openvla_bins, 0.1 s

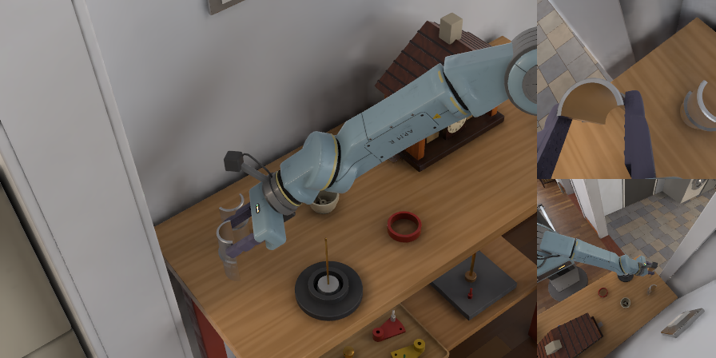R -57 72 1247, -76 50 41, -10 -72 69, 47. Camera 1080, -9 -68 -72

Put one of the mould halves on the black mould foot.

142 124 124 130 138 137 146
